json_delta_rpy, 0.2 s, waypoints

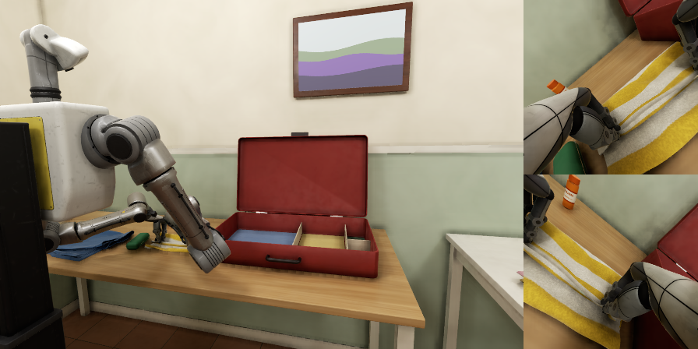R 573 -123 23, -1 0 -100, 100 5 -1, 0, tips 18 46 135, 27 54 136, 5 53 135, -11 52 132. L 579 89 22, -1 0 -100, -100 8 1, 0, tips 17 -43 135, 25 -53 135, 9 -54 135, -12 -51 131. Base. Camera -506 -756 509, 95 29 -14, 29 -96 -2

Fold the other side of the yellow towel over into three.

{"right": {"position": {"x": -1.0, "y": 0.2, "z": 0.1}, "rotation": {"roll": 0.3, "pitch": -0.7, "yaw": 0.1}, "thumb": {"thumb_x": -1.0, "thumb_y": 0.0, "thumb_z": -3.0}, "index": {"index_x": -2.0, "index_y": 6.0, "index_z": -1.0}, "middle": {"middle_x": 1.0, "middle_y": 13.0, "middle_z": 0.0}, "ring": {"ring_x": 0.0, "ring_y": 15.0, "ring_z": 1.0}}, "left": {"position": {"x": -1.0, "y": 0.2, "z": 1.1}, "thumb": {"thumb_x": -1.0, "thumb_y": -1.0, "thumb_z": -3.0}, "index": {"index_x": 0.0, "index_y": -10.0, "index_z": 1.0}, "middle": {"middle_x": -1.0, "middle_y": -10.0, "middle_z": 0.0}, "ring": {"ring_x": 0.0, "ring_y": -14.0, "ring_z": 1.0}}, "base": {"forward": 0.1, "left": -0.7, "turn_left": 0.0}}
